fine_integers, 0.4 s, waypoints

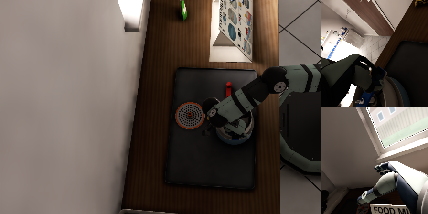R 554 -107 1154, 14 97 -20, 99 -12 8, 81, tips 13 -10 103, 18 89 104, 3 90 105, -11 90 102. L 467 364 917, -1 0 -100, 97 -23 -1, 11, tips 17 -22 91, 15 -54 91, 6 -38 53, -8 -36 47. Base. Camera 494 952 2463, 16 -40 -90, -99 -11 -13
55372,-10674,115407,-14262,-13526,-12533,8060,1252,-1033,10330,1775,8898,10428,330,8962,10529,-1055,8989,10218,46654,36413,91685,-24593,-19480,52,1145,1684,-2191,9072,1456,-5389,9142,564,-3804,5279,-834,-3561,4723,0,0,0

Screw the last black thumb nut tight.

55362,-10741,115429,-14248,-13516,-12542,8060,1251,-1032,10330,1776,8896,10428,329,8961,10529,-1056,8987,10219,46615,36270,91755,-26311,-17128,13,0,1284,-3291,8572,1666,-4115,8484,567,-3806,5270,-832,-3565,4715,-1,12,-2
